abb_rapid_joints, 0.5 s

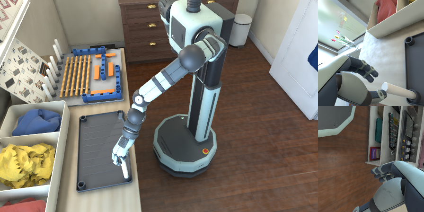R joints -10 3 4 28 35 63 5, -97 -347 558, -15 -52 -84, 96 12 -25, 81, tips 13 -10 103, 18 89 104, 3 90 105, -11 90 102. L joints 125 36 16 86 31 8 -14, 594 420 1006, 2 4 -100, -87 -49 -4, 26, tips 13 -20 105, 20 -58 105, 5 -58 105, -9 -35 47. Torso joints 825. Base. Camera 663 930 1854, -28 -61 -74, -91 42 0
T_ROB_R: MoveAbsJ [-9.9,3.3,3.6,28.2,35.2,63.0,5.3], vmax, fine, tool0;
T_ROB_R: g_MoveTo 80.6;
T_ROB_R: Set_thumb [12.5,-10.4,103.3];
T_ROB_R: Set_index [17.7,89.0,104.3];
T_ROB_R: Set_middle [3.3,89.6,105.3];
T_ROB_R: Set_ring [-10.5,89.9,102.2];
T_ROB_L: MoveAbsJ [124.8,35.9,16.0,85.8,31.4,7.7,-13.8], vmax, fine, tool0;
T_ROB_L: g_MoveTo 26.0;
T_ROB_L: Set_thumb [13.3,-19.6,104.6];
T_ROB_L: Set_index [20.3,-58.1,105.5];
T_ROB_L: Set_middle [5.1,-58.3,105.5];
T_ROB_L: Set_ring [-8.6,-35.4,47.5];
Set_torso [824.6];
Set_base [0.0,0.0,0.0];

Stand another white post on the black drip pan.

T_ROB_R: MoveAbsJ [-9.4,3.3,3.6,29.3,35.8,63.5,6.0], vmax, fine, tool0;
T_ROB_L: MoveAbsJ [133.2,36.6,16.1,84.6,35.3,0.1,-18.1], vmax, fine, tool0;
T_ROB_L: g_MoveTo 38.3;
T_ROB_L: Set_thumb [12.2,-13.7,104.6];
T_ROB_L: Set_index [20.3,-64.2,105.5];
T_ROB_L: Set_middle [5.1,-64.5,105.5];
T_ROB_L: Set_ring [-8.6,-33.8,54.7];
Set_torso [823.4];
Set_base [0.2,-0.1,0.0];
